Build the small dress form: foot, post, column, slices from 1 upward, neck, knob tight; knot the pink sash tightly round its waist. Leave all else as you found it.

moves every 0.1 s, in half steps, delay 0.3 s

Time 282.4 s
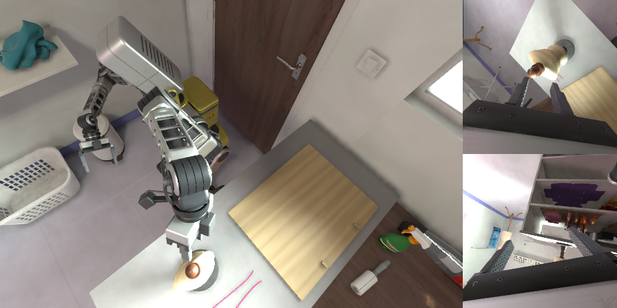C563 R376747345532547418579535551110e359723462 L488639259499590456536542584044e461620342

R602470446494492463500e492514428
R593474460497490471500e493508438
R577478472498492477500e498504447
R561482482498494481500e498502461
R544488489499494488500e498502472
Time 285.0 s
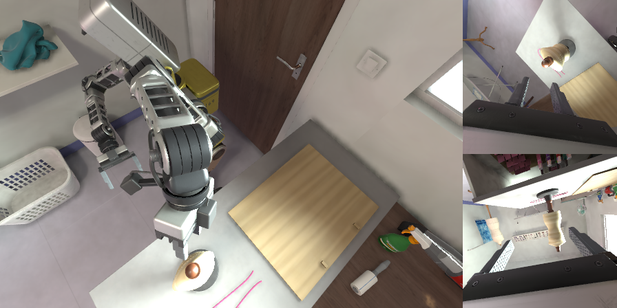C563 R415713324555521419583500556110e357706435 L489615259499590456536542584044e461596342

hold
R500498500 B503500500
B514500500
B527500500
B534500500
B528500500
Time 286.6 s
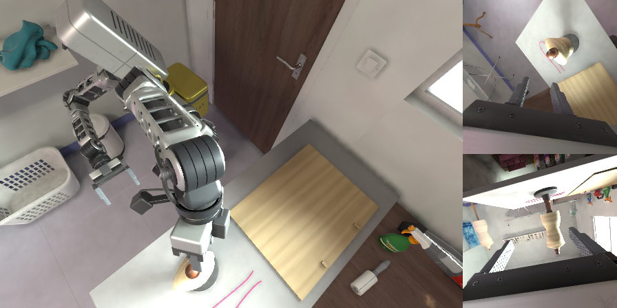C563 R419713308568521429572500569110e343706405 L502615257506590456521542588044e463597334

B500500567
R500500500 B499500559
B499500549
B500500536
L498500499 B500500523
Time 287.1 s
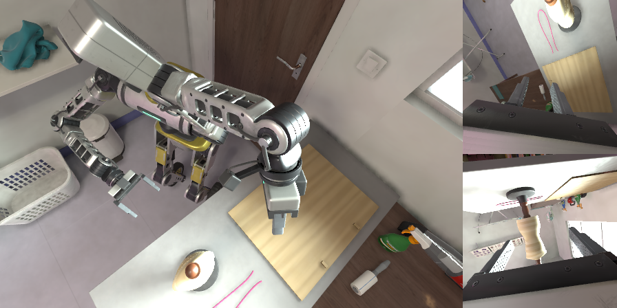C563 R442713302584521450551500586110e343706375 L537615274517590459497542591044e478597338

L497500496
R497500501498502499500
hold
L498500499
hold
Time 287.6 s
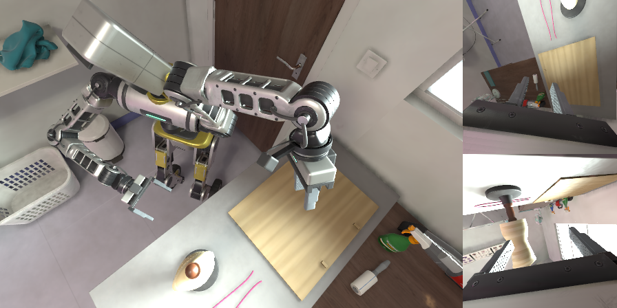C563 R451713301589521459542500591110e345706368 L548615282521590461488542590044e482597340

hold
hold
L504502502503498499500
L515506506505494498500
L529512513508486497500
L542516519513480496500
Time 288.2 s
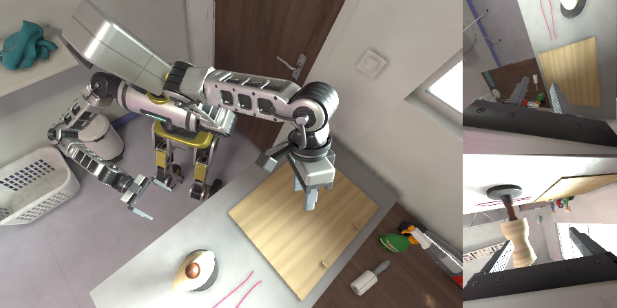C563 R451713301588521458543500590110e345706368 L547615282522590462488541590044e482597340

L553520527522474493500
L564522537526466489500e516518447
L569520549530460486500e518526439
L573514560535454484500e524530436
L573506573540448480500e528536431
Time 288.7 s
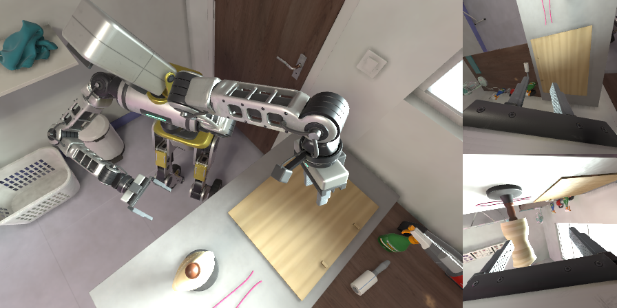C563 R451713301588521458543500590110e345706368 L558619287531593479474530592044e484598335

L568494582543442473500e530546428
L558478588549438466500e534556425
L542456589552436459500e538564425
L522434585556432452500e541572429
L495416572560430445500e546582432
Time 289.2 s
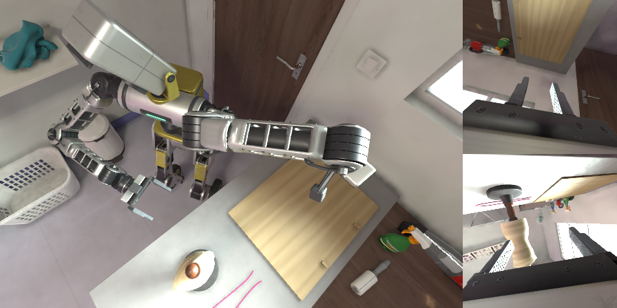C563 R451713301588521458543500590110e345706368 L578620309547580537432507573044e493610313

L467400551563430438500e550590438
L438392520567432431500e554596447
L412390484571436424500e556600457
L388402443573438418500e558598469
L369428404576442413500e565600479
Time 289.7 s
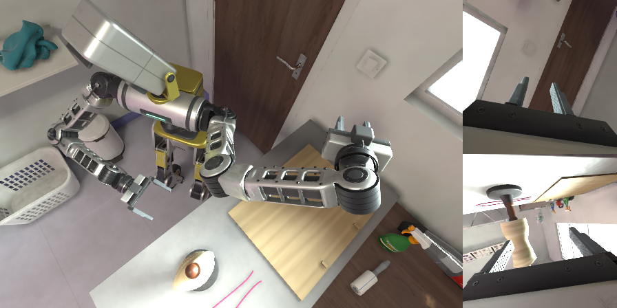C563 R451713301588521458543500590110e345706368 L576599325534526590407521529044e503627298

L358462369579448412500e562598489
L357502341581454411500e565594500
L364548327582460410500e566588511
L380596322583464412500e564582519
L400636327584468415500
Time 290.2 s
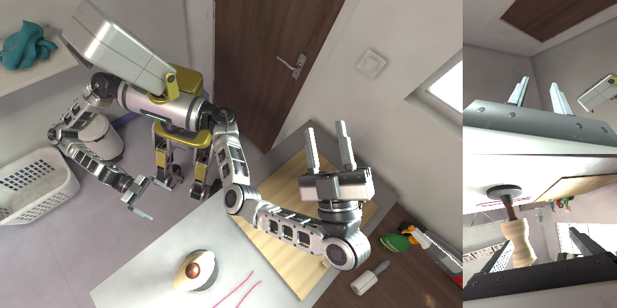C563 R451713301588521458543500590110e345706368 L539581297466452581442578522044e522658291

L424666342582472419500
L451688367579476424500
L475700395574478430500
L495700421569480436500
L513688448563484442500
